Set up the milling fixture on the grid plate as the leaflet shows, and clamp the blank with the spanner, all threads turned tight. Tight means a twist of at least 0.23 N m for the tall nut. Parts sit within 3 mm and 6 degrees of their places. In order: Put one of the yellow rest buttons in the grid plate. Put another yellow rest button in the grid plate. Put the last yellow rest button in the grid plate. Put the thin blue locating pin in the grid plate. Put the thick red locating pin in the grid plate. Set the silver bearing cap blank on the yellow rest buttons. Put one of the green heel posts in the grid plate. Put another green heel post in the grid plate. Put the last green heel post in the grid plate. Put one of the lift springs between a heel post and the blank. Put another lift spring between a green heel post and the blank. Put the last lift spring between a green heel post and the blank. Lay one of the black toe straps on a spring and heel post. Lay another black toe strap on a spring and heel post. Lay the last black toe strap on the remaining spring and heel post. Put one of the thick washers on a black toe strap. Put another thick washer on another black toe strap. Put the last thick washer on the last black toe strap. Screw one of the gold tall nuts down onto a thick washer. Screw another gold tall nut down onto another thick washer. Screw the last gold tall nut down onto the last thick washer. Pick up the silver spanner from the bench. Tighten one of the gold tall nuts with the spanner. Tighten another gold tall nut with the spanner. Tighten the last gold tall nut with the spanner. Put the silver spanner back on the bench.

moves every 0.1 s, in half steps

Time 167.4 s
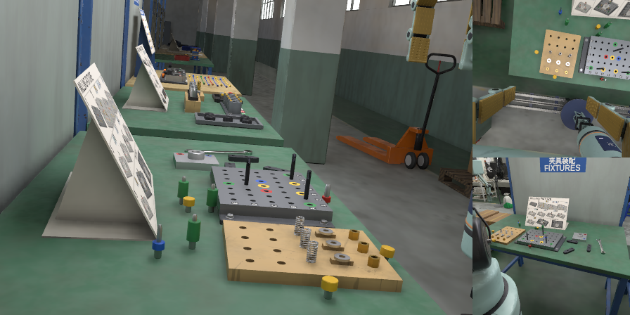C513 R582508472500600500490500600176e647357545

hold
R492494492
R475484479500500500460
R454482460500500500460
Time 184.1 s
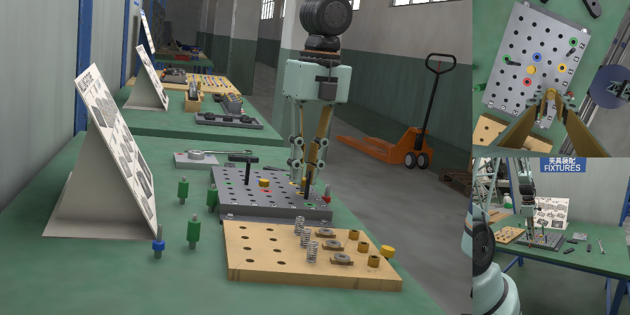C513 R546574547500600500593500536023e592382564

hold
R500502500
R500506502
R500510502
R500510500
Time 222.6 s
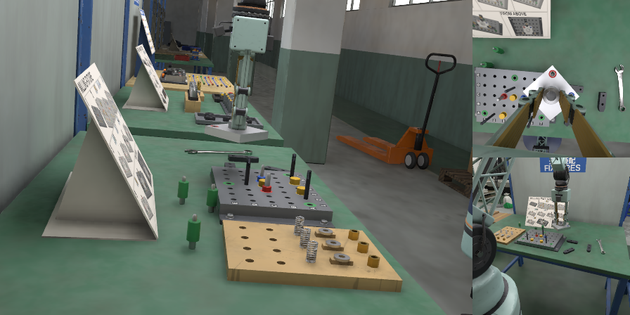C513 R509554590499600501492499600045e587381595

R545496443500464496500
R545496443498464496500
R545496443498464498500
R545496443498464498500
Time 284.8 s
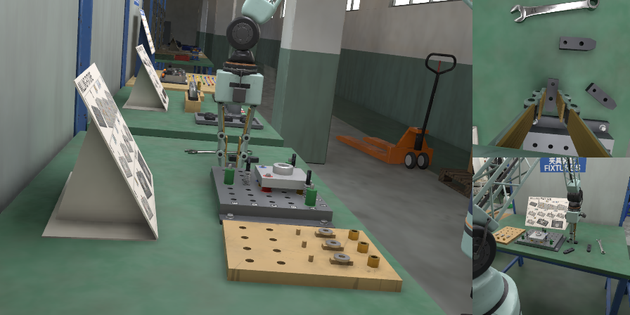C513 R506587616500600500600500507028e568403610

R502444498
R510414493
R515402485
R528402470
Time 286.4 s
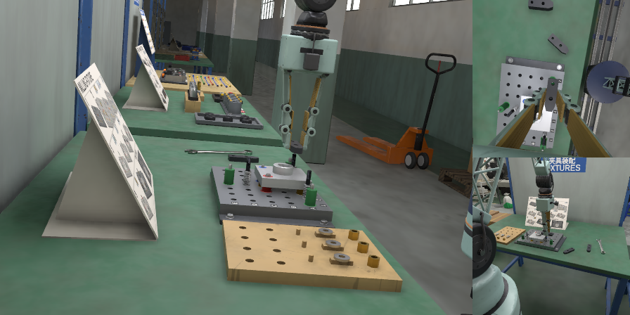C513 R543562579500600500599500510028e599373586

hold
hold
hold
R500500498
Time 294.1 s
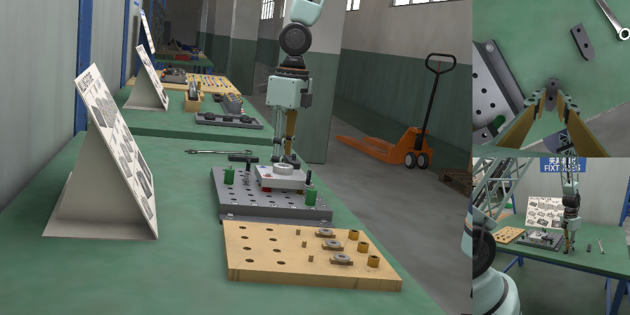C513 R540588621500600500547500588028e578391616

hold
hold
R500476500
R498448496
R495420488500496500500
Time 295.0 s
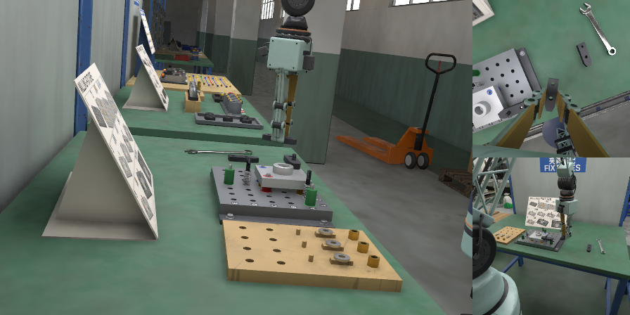C513 R536563613500600500540500592028e594376608

R465454416500480500500
R461468410498478500500
R463480406496476500500
R461492404496476500500
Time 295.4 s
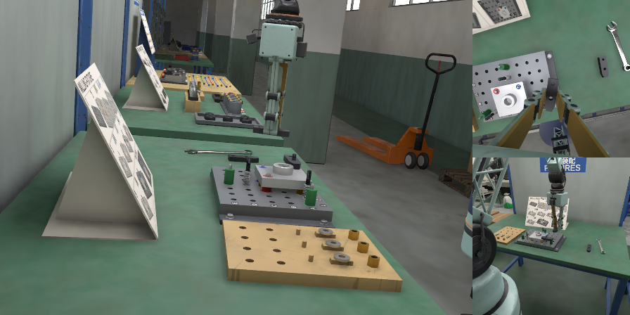C513 R528555591501600501522499597028e596374595

R461498404496476502500
R461500404496476502500
R463502404496476502500
R461506402496476502500
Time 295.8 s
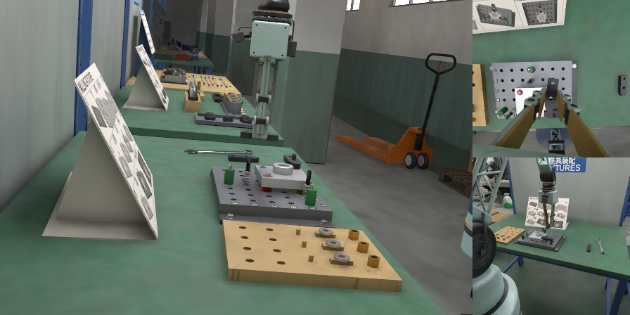C513 R519555570501600501504499600028e592378583

R461508406496476502500
R468514422498480502500
R475520441496484502500
R488526467
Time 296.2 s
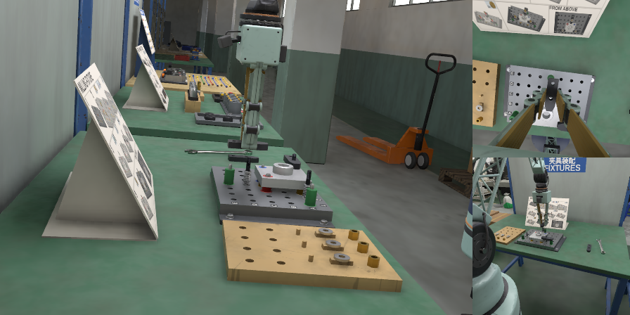C513 R513559554501600501490499600028e587384573

R495526490496498502500
R500516500
hold
hold
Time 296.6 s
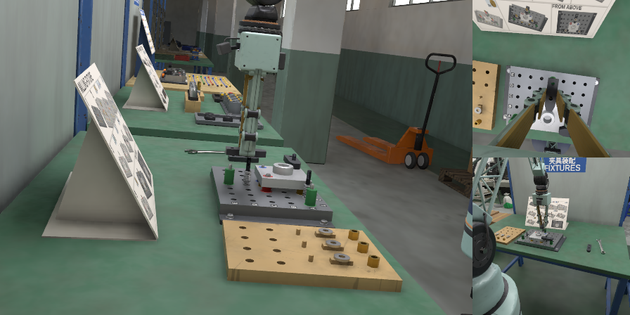C513 R513562554500600500490500600028e585386572

hold
R500500500
R500504500
R502508502
R502510502
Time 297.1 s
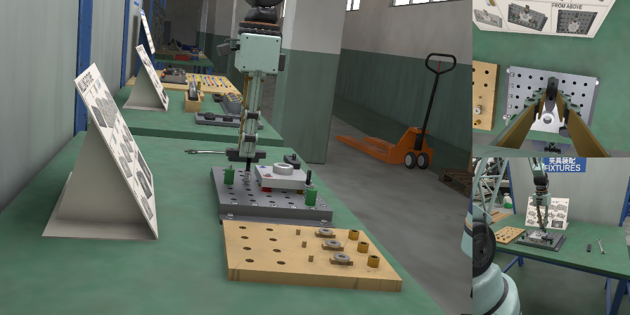C513 R513563554500600500490500600028e585387572

R500508500
R500508500
R500508500
R500508500
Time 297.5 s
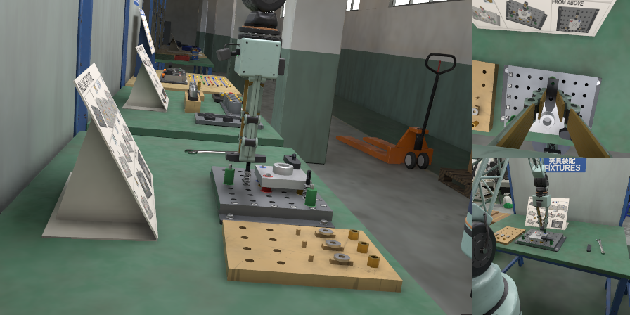C513 R513565554500600500490500600028e584388572

R500508500
R500508500
R500508500
R500508500
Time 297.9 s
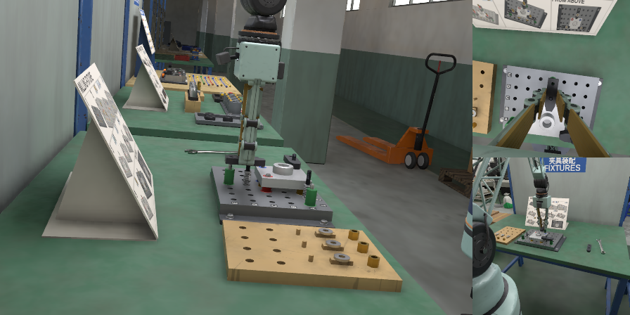C513 R513567554500600500490500600028e583389572

R500508500
R500508500
R500510500
R500510500
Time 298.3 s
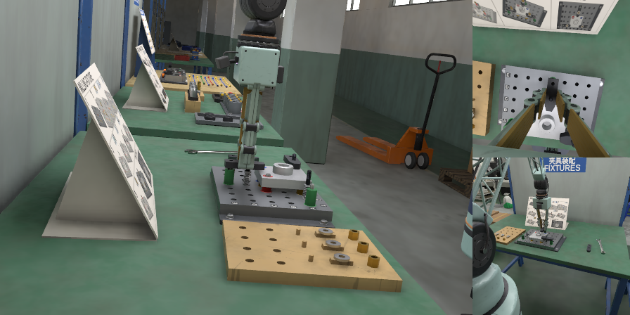C513 R513570554500600500490500600028e581390571

R500508500
hold
hold
R500498500
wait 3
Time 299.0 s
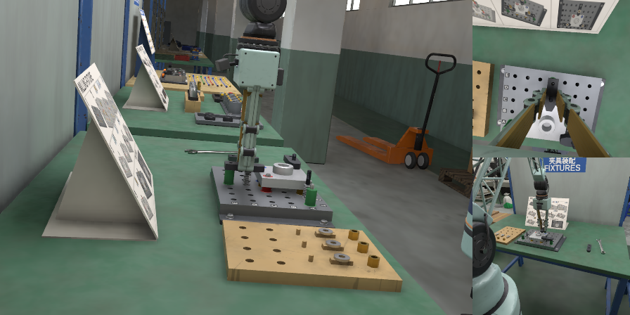C513 R513571554500600500490500600028e581391571

R500500500500500500510
R500500500500500500507
hold
hold
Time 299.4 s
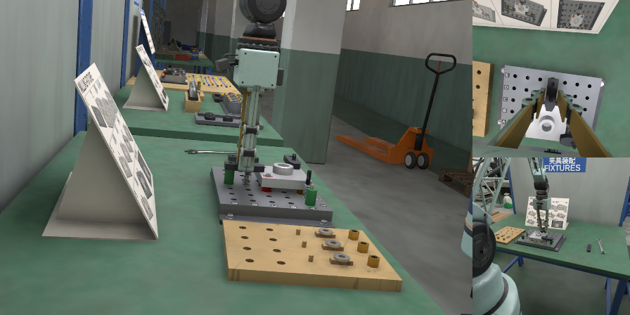C513 R513570554500600500490500600035e581391571

hold
hold
R500476500
R500454504
R502450530
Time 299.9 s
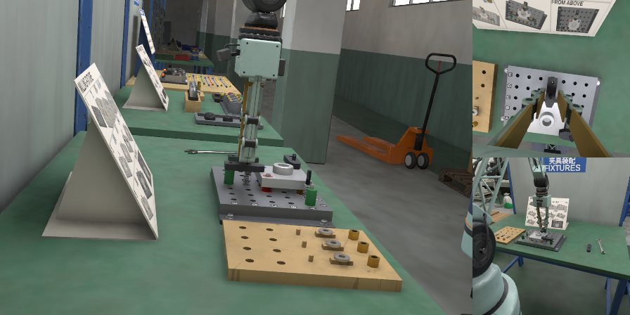C513 R513565555500600500490500600035e584388572

R501464562500498500507
R503478590
R504486604
R500494608
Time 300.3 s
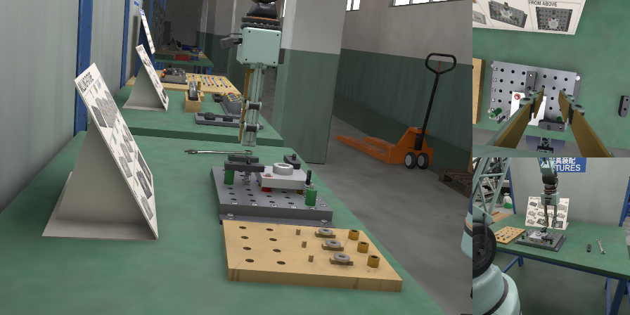C513 R513560572499600499489501599042e587383584

R502498610502498498500
R504498610
R504500610
R504500610
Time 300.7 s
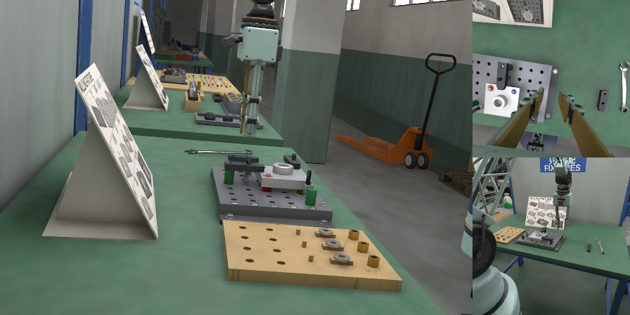C513 R514559599500600498488502599042e587382598

R502502612504498500500
R502504610
R502508610
R502514610
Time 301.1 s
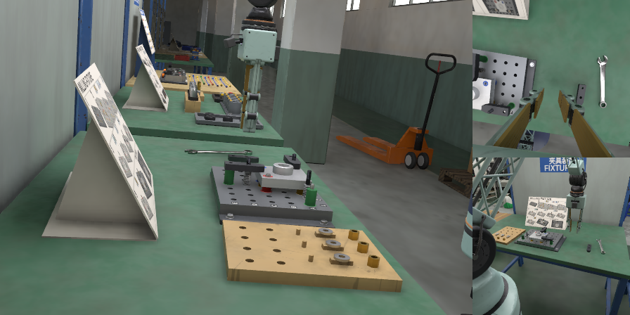C513 R515560623500600498487502599042e587382613

R502520608504498500500
R502532604
R501544600
R502558580
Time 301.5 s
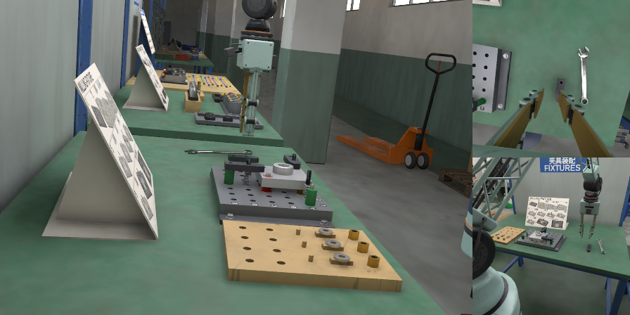C513 R515568646500600498486502599042e584388628

R501566558
R500562530
R501546510
R500522498
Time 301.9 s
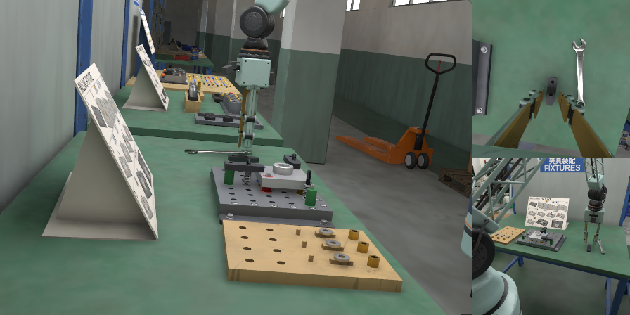C513 R515580651501600499487501599042e578396634

R500506498
hold
hold
hold
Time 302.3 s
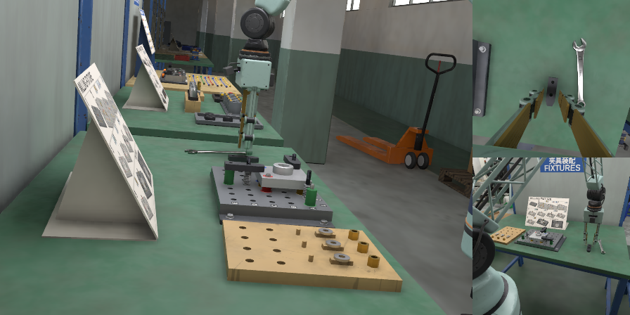C513 R515580651500600500486500599042e577396634

R500520500
R500538500500498500500
R500540502
R502526500
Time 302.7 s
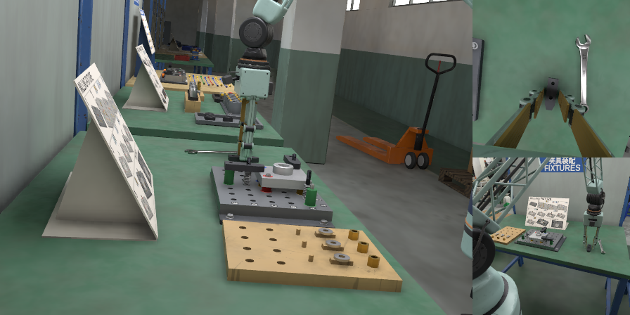C513 R515586651500600500486500599042e574400635

R502512500
R500506500
hold
R500500500500500500481
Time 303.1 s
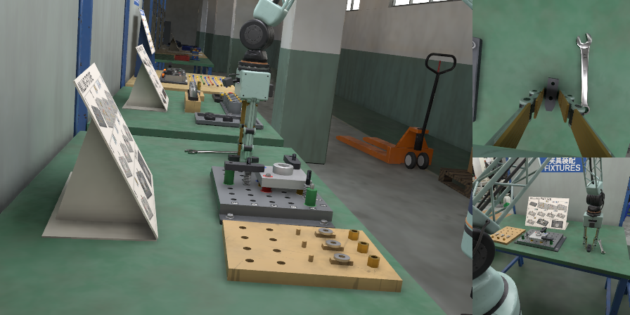C513 R515587651500600500486500599042e573401635

hold
hold
hold
hold
hold
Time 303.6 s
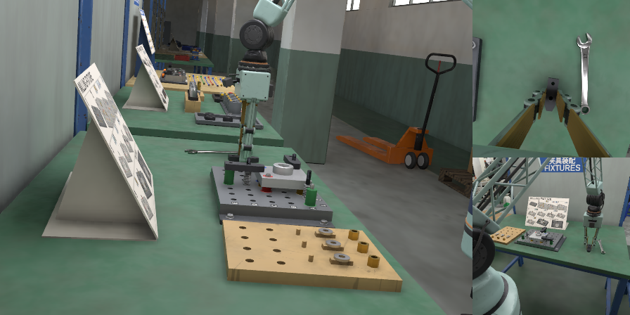C513 R516588651500600500486500599028e573401635

R500500500500500500493
hold
R500500500500500500504
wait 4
R500474498
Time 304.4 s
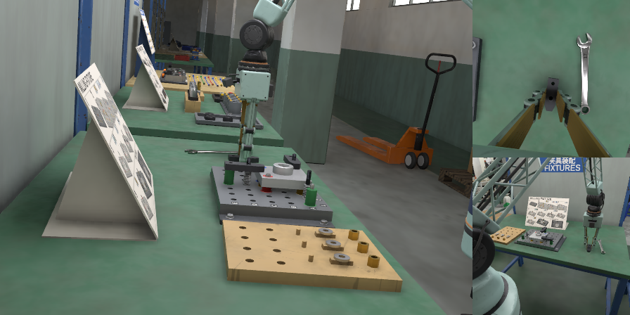C513 R516587651500600500486500599028e573401635

R500446494500498500500
R505418480500492500500
R510410463500486500500
R517414441500478498500
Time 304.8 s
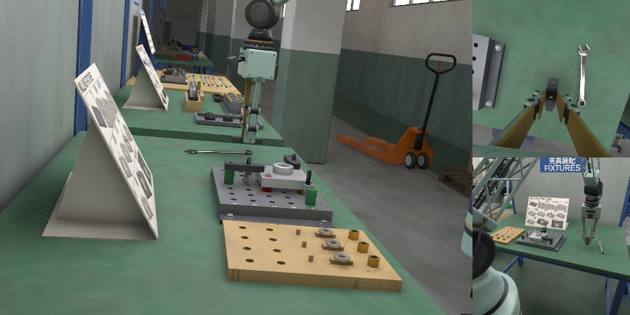C513 R517570646499600501478499598028e582390630

R520428425500472498500
R521448413498468498500
R527458406498466496500
R527468404498464496500
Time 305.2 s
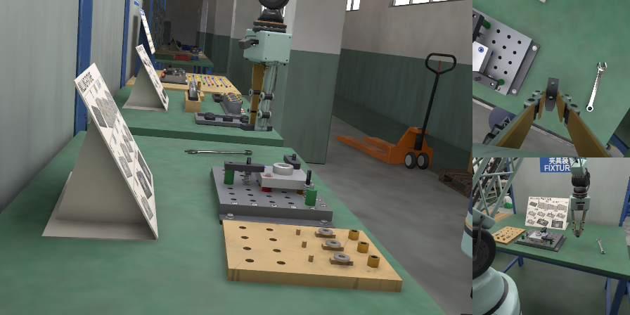C513 R522560629499600501458499591028e591379617

R527476402498462498500
R527484402498462498500
R527488402496464498500
R527494402496464496500
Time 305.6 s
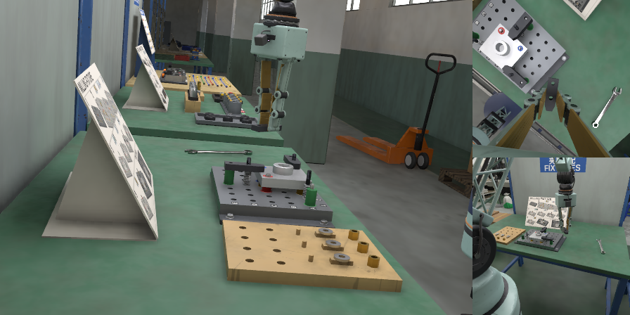C513 R528556605499600501432498573028e596374604

R527496402496464498500
R527498400498464498500
R527498402498462498500
R525500403496462498500
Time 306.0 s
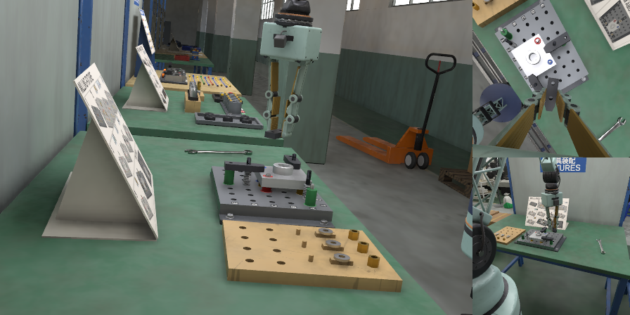C513 R534555584499600502414499551028e599372591

R527500402496464498500
R527502400496464498500
R527502400496464498500
R527502402496462498500
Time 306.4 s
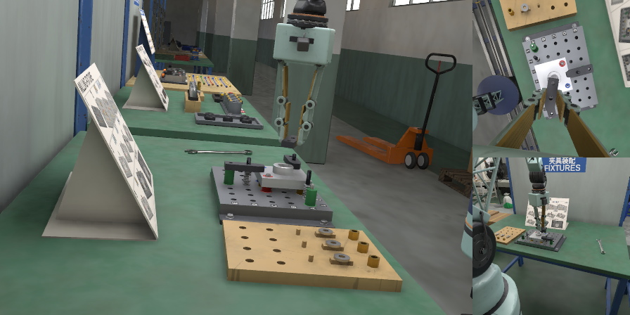C513 R539556566500600501405499530028e601372578

R527502402496462498500
R527506402498464498500
R525508405498464498500
R521512415496468500500
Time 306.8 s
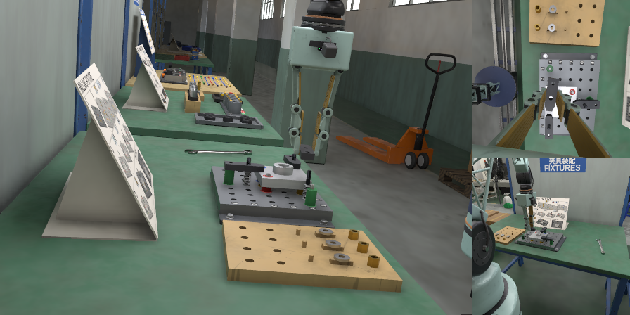C513 R544557545500600502400500502028e604372565

R518516433496476500500
R512522461496486498500
R503526486496494498500
R498518500
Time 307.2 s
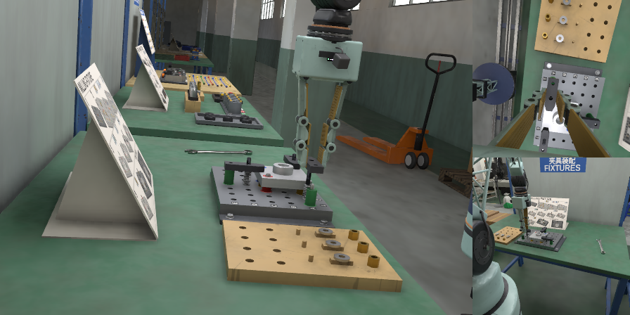C513 R547561535500600501401500490028e603375559

R500506502
hold
hold
hold
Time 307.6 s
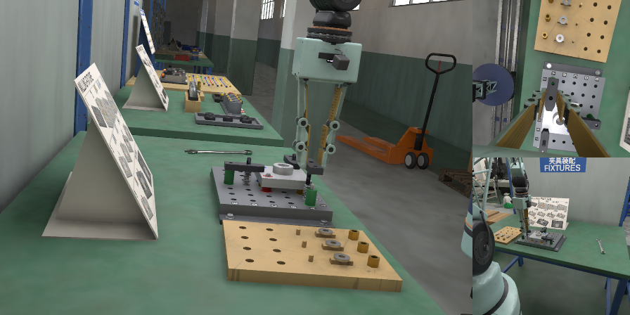C513 R547562535500600500401500490028e602376559

R500502500
R498506502
R498510502
R500510500
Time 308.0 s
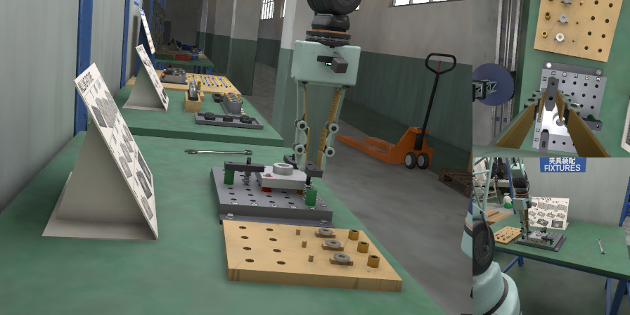C513 R547564536500600500401500490028e601377559

R500508500
R500508500
R500508500
R500508500
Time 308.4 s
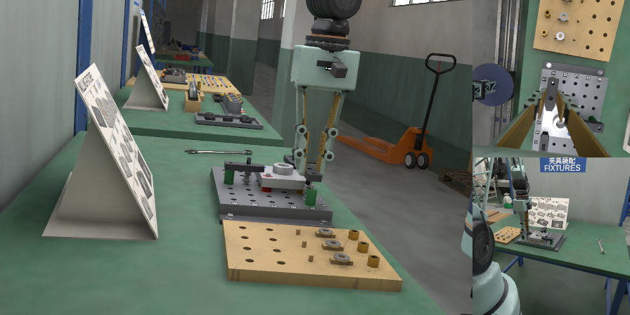C513 R547566536500600500401500490028e599378558

R500508500
R500508500
R500510500
R500508500
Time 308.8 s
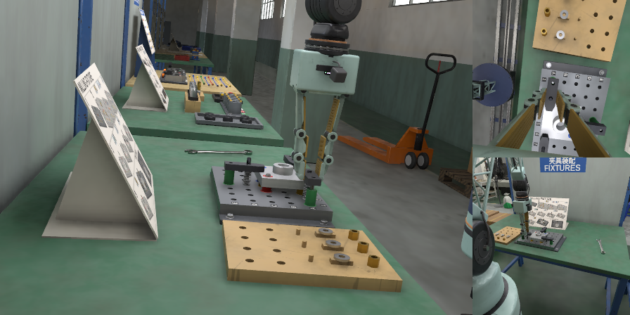C513 R547568536500600500401500490028e598379558

R500508500
R502508500
R500510500
R500508500
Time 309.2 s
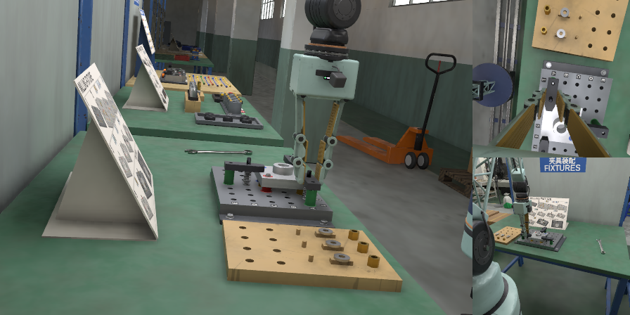C513 R547570536500600500401500490028e597381557

hold
hold
hold
R500502500500500500510
R500502500500500500507
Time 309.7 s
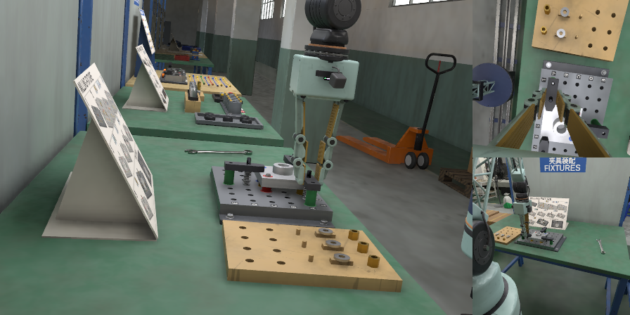C513 R547571536500600500401500490028e596381557

hold
hold
hold
hold
R500476500
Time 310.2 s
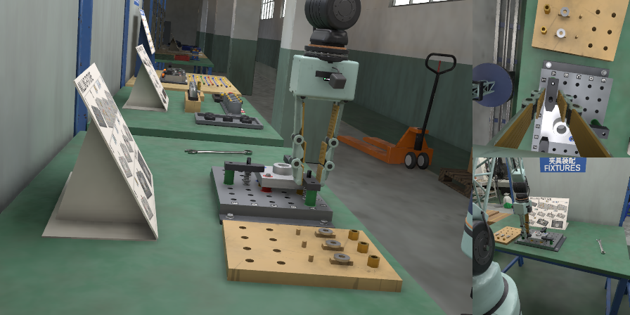C513 R547571536500600500401500490035e596381557

R500454498
R501448484500510500500
R502464468500520500500
R503478452500528498500
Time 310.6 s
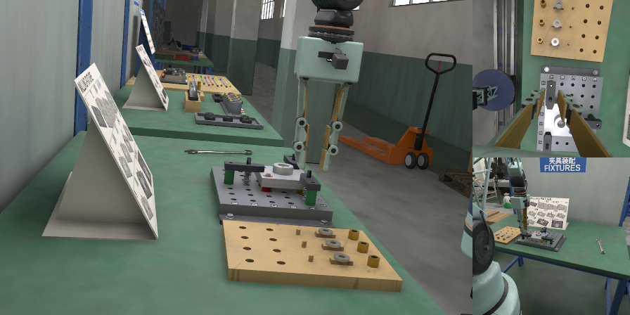C513 R547562532499600500400499497035e603376557

R505488444500534498505
R503496440500536500500
R505496440500536500500
R505496442498536500500
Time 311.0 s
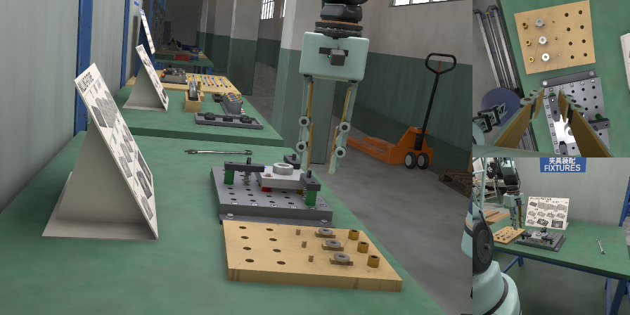C513 R548559518500600501404499528040e606376550

R503500442498536500500
R505498442498536500500
R505498440498536500500
R503500440498536500500
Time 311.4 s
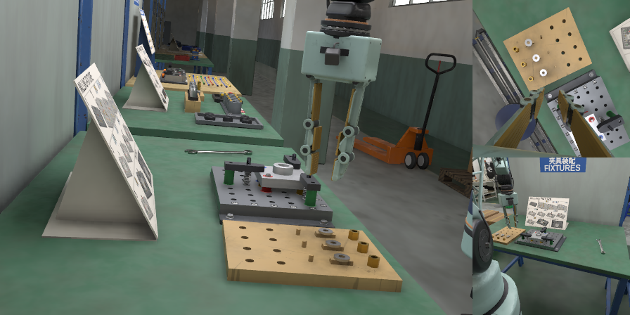C513 R549559505500600501415499553040e607378543

R505500440498536500500
R505500440498536500500
R505500442498534500500
R503502442498536500500
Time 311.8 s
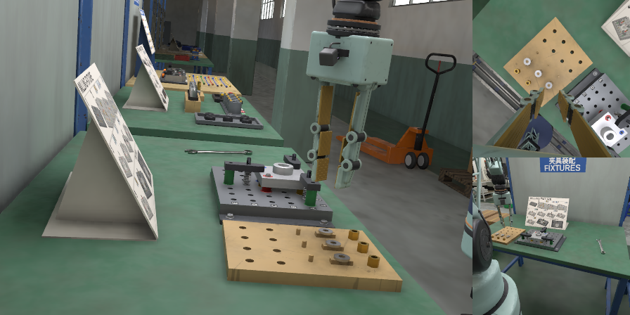C513 R550559494500600501431499572040e608381535

R505504440496536500500
R505504440496536500500
R505506442498536500500
R505508442498536500500
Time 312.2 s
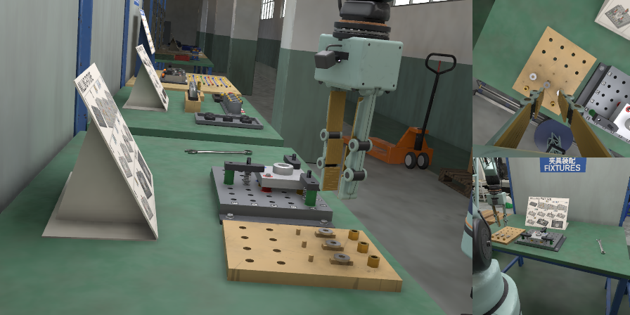C513 R551560480500600501454499589040e609385528

R505512440498534500500
R505516442498534500500
R503522442498536500500
R503532446496534500500
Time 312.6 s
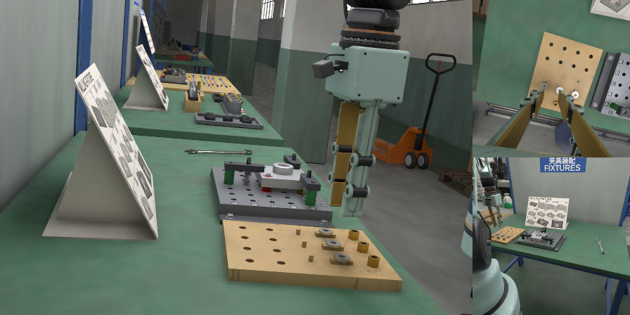C513 R552563468500600501480499598040e609390520

R504542454496528500500
R502542470498516502500
R501536488498506502500
R500520498
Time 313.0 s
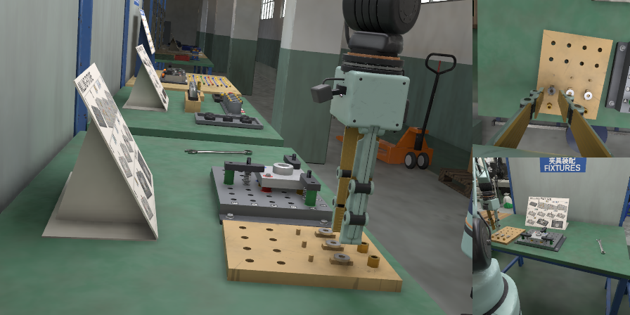C513 R552573461500600501494499600040e607397513

R500506502
hold
hold
hold
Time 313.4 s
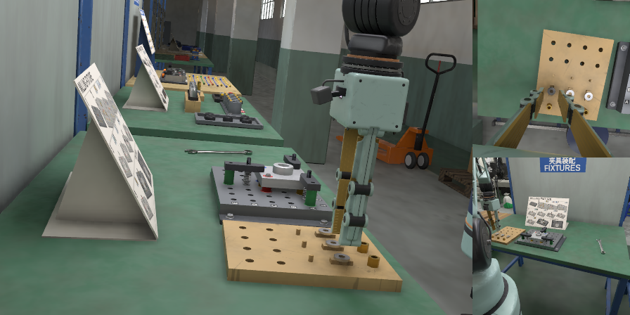C513 R552573461500600500494500600040e607397513

R500514500
R498528500
R498534500
R500528500
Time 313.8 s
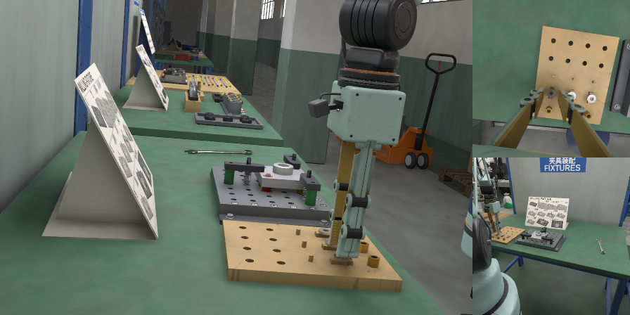C513 R552578461500600500493500600040e605400512

R500522500
R500518500
R500510500
hold
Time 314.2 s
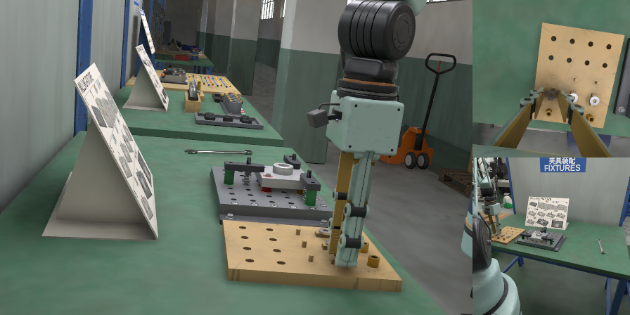C513 R552581461500600500493500600040e603403510

hold
R500498500500500500483
hold
hold
hold
